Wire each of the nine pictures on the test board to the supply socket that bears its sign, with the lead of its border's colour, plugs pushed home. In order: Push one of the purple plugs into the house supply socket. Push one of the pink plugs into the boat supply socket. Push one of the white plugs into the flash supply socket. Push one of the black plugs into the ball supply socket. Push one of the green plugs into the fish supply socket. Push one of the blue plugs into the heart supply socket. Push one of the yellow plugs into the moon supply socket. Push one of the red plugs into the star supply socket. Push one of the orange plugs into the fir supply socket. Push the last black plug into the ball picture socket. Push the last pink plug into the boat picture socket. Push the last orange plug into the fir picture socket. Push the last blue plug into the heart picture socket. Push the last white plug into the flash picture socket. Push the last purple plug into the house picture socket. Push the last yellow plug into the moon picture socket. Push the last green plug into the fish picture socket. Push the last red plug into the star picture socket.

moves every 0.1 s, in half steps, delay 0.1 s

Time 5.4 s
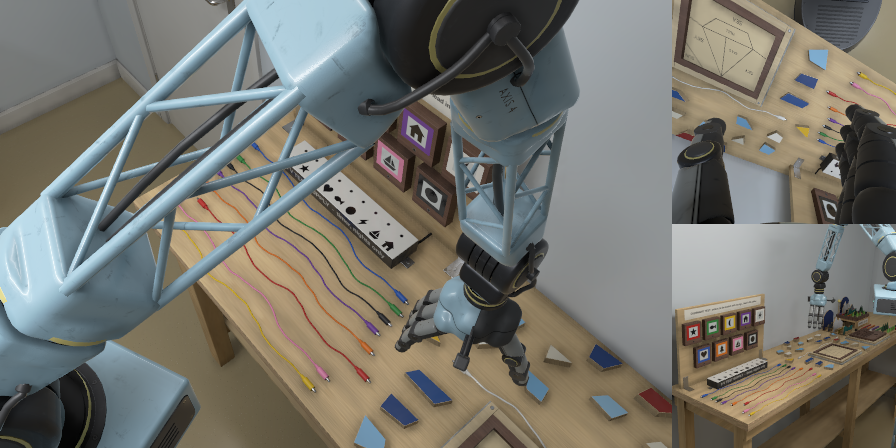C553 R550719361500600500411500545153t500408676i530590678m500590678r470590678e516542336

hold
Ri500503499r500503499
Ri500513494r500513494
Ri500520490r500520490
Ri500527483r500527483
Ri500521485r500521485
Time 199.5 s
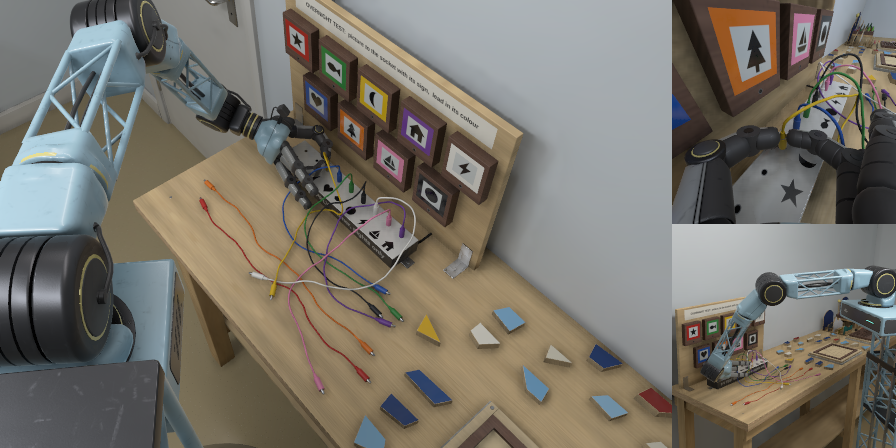C553 R497766503590532471468502405016t500479658i530618663m500518660r470619661e417646463

R502500499496500498500t500499500i500508493m500501501
R502502499496500498500i500504496m500499500
hold
hold
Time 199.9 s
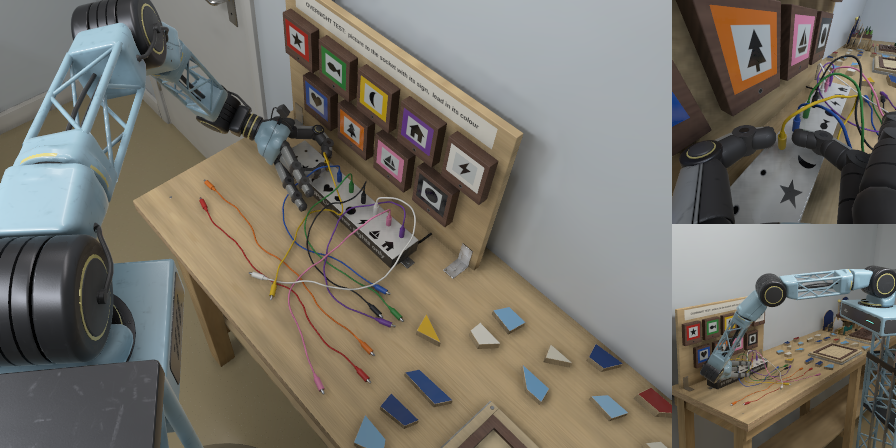C553 R498766503590530470468500405018t500478658i530624657m500519660r470624657e417648463

R500498500
hold
Rt500502500m500498500
R498498501t500505500m500495500
R497496502m500495500
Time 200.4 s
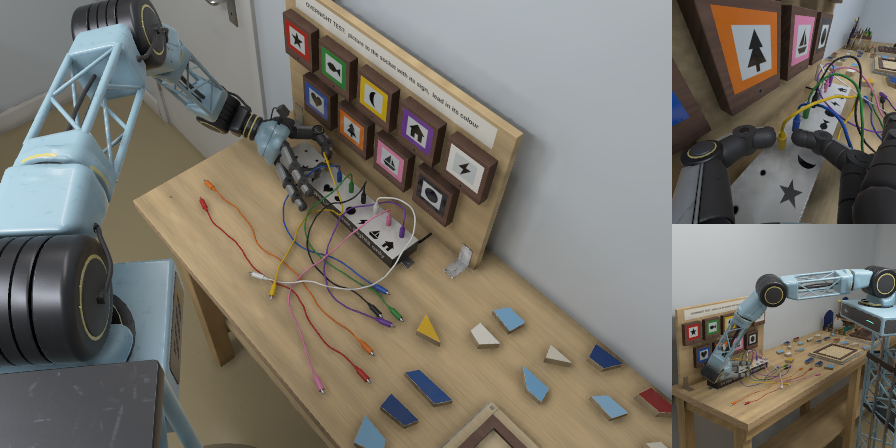C553 R497766503590530470468500405014t500480658i530625657m500517660r470624657e417648463

Rt500504500m500495500
Rt500504500m500495500
Rt500504500m500495500
Rt500504500m500495500
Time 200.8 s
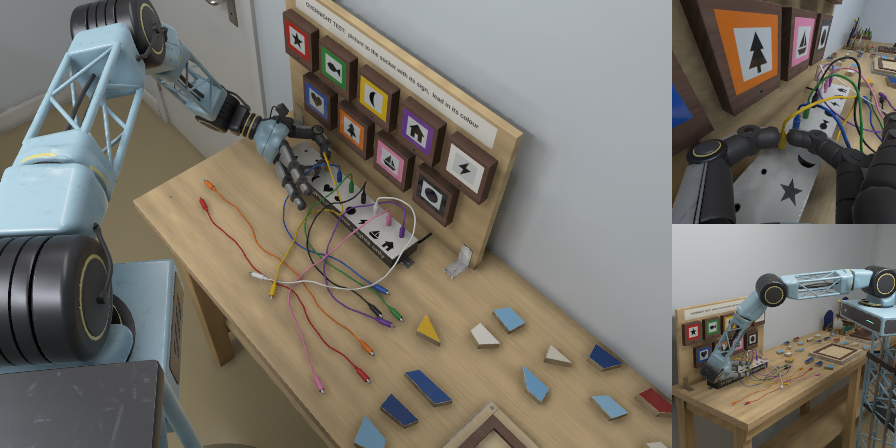C553 R497765503590530470468500405005t500484658i530625657m500512661r470624657e416648463

Rt500503498i500499501m500494497
Rt500511493i500495505m500482489r500496504
Rt500518487i500493506m500471479r500493506
R502500499t500521485i500493506m500468475r500493506
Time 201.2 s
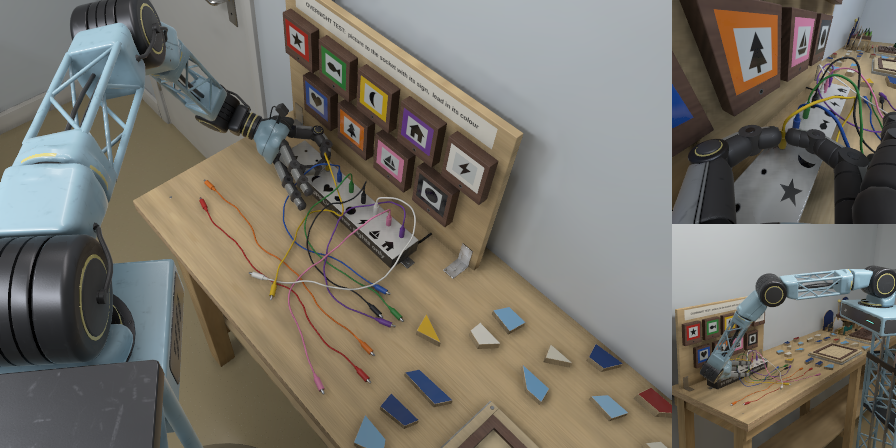C553 R497765503590530470468500405004t500485659i530622659m500512661r470623659e416648463

R503500498i500492506r500492506
R505500497i500492506r500492506
Ri500492506m500468475r500492506
Ri500492505m500468475r500492505
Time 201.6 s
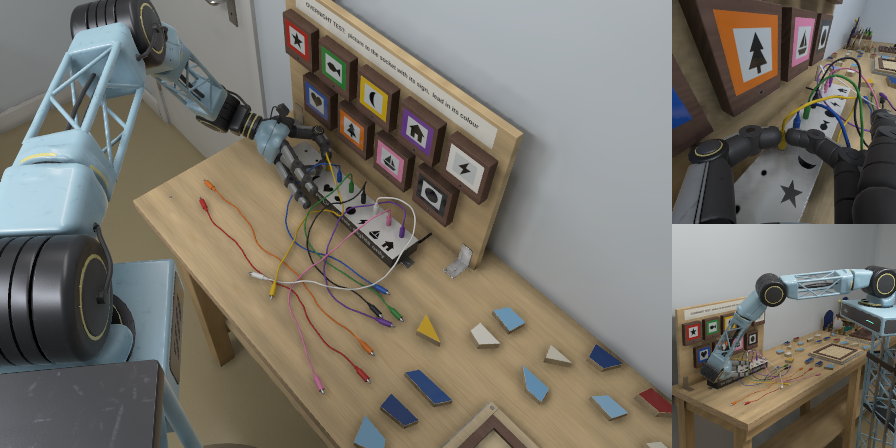C553 R498765503591530470468501405003t500485659i530613667m500511661r470613666e417647463

Rt500522484i500492505r500492505
Rr500492505
Ri500494503r500492504
hold
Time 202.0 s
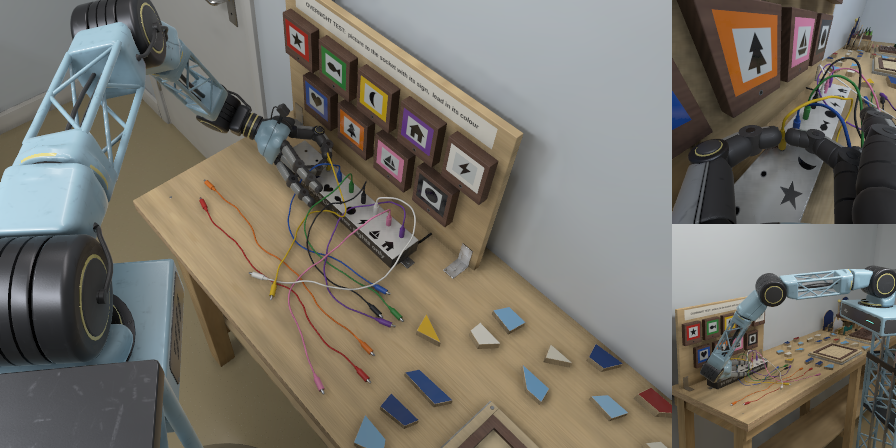C553 R498765503590530470468501405003t500485659i530603673m500511661r470602673e417647463

Ri500496502r500496502
Ri500496502r500495502
hold
hold
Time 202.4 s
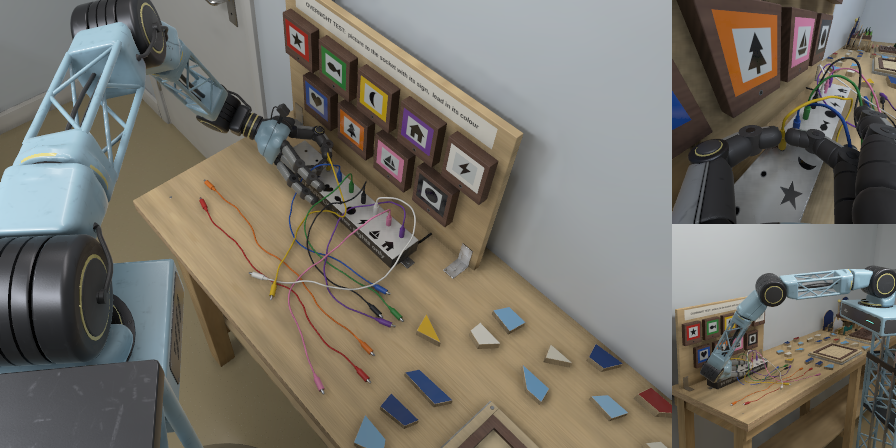C553 R498765503590530470468501405003t500485659i530598675m500511661r470595676e417647463

R499508498i500497501
R497514499
R499518498
R500520500500500500500
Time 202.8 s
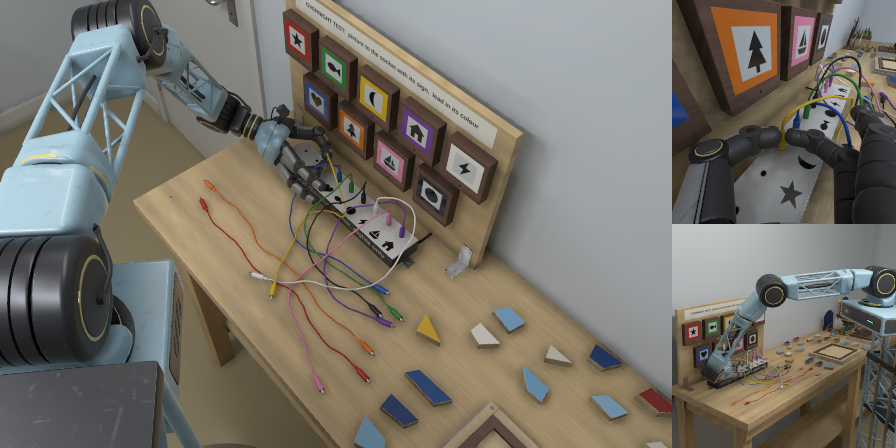C553 R498767503591530470468501405003t500485659i530595676m500511661r470595676e417649463

R502518499
R502510499
R502506499
R499504498
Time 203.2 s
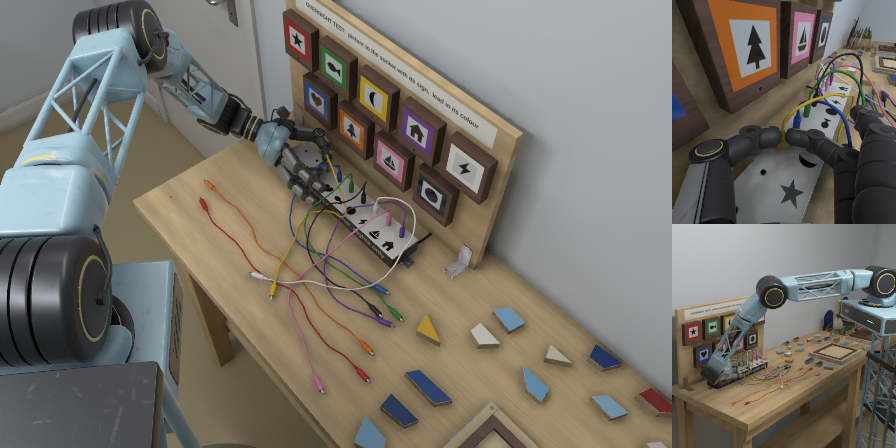C553 R498767503591530470468501405003t500485659i530595676m500511661r470595676e417650463

R499502498
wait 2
Rt500519486i500503499m500471478r500503499
Rt500510492i500514492m500484488r500514493
Rt500498498i500521488m500501497r500521487
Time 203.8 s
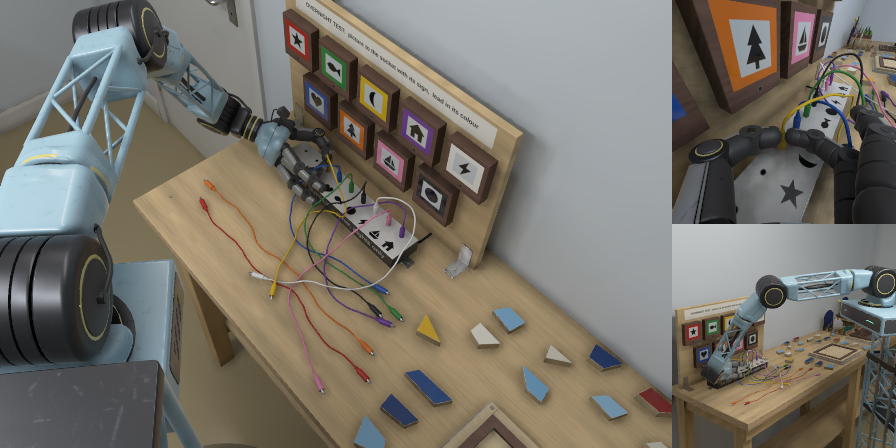C553 R498767503591530470468501405003t500485659i530597675m500511661r470597675e417649463

Rt500494499i500521487m500508499r500523485
Rt500493500i500517488m500510500r500517487
Rt500494500i500510492m500508501r500510492
Rt500498500m500503501
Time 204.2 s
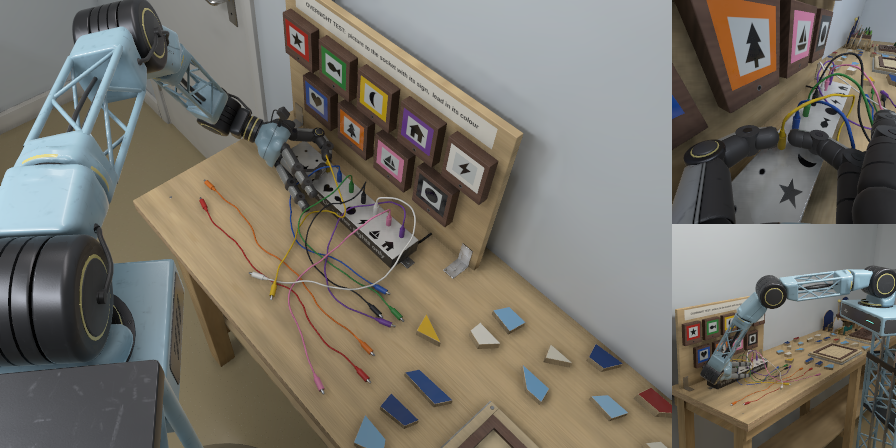C553 R498767503591530470468501405017t500479658i530622659m500519660r470621660e417649463

Rr500505496
Rm500499500
Rr500502498
R498498501
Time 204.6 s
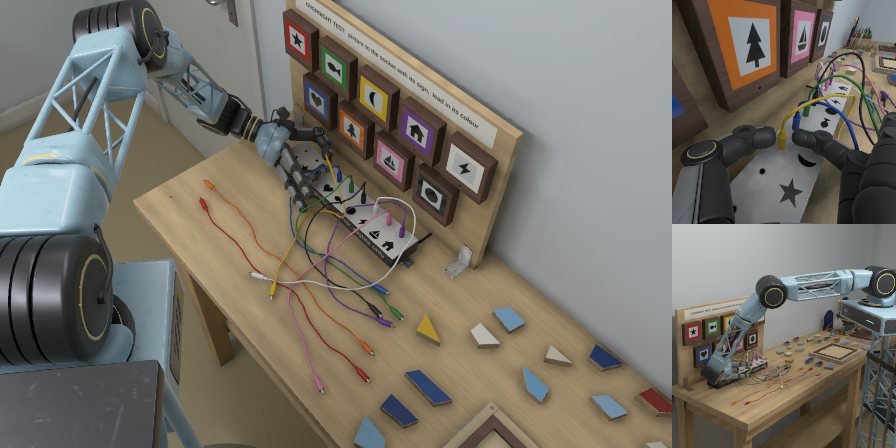C553 R498767503591530470468501405018t500478658i530625657m500519660r470625657e417649463

R497496502
R492494503
R486492504
R471486507501500502500
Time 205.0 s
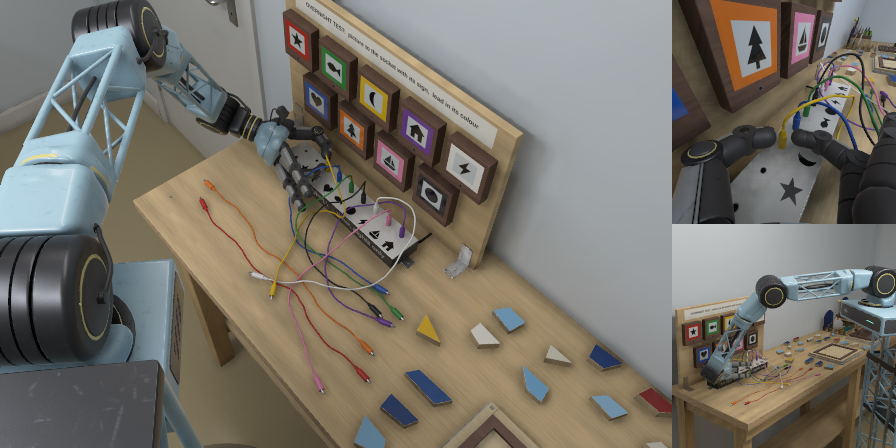C553 R497766503591530470468501405018t500478658i530625657m500519660r470625657e416649463

R454480511505500504500
R435472507512502511500e482436502
R421466500522504519500
R416460493529506526500e468372492
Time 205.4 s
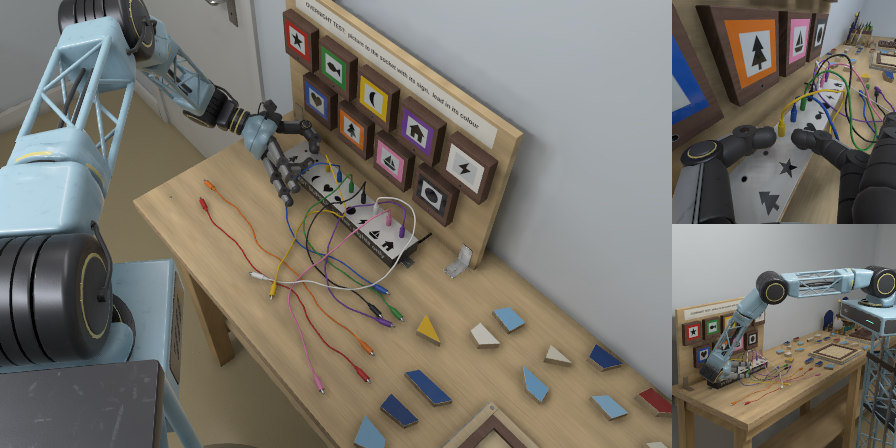C553 R486762505589536471468505405018t500478658i530625657m500519660r470625657e411636463

R414460485534508533500e450368485
R416462481536510536500e437366474
R419468479539512541500e455366468
R422474477540514543500
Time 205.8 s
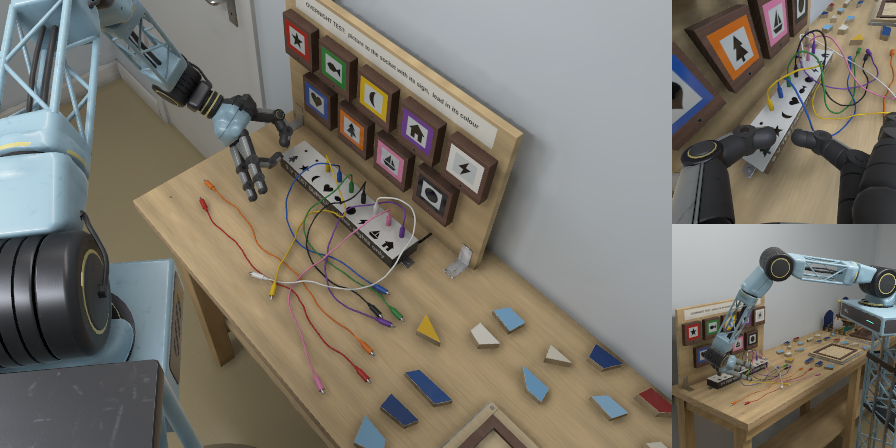C553 R468755502577561480460520410018t500478658i530625657m500519660r470625657e400609458

R426484475540516546500
R432492473539518548500
R435500474539520551500
R437502474537520552500
